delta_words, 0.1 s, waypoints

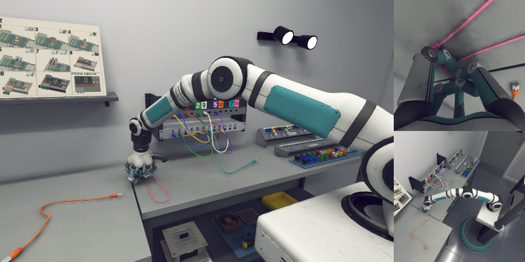R -231 436 788, -12 97 19, -85 0 -52, 22, tips 0 -19 133, -14 5 115, 12 16 133, -12 16 133, 20 7 90. Base. Camera 1308, 0 27 96, 100 -2 0

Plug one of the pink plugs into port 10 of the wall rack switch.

R down 7 away 2 tipaway 0 close 1t500499501i496501492m500500500r500500500l499500503 B500500500
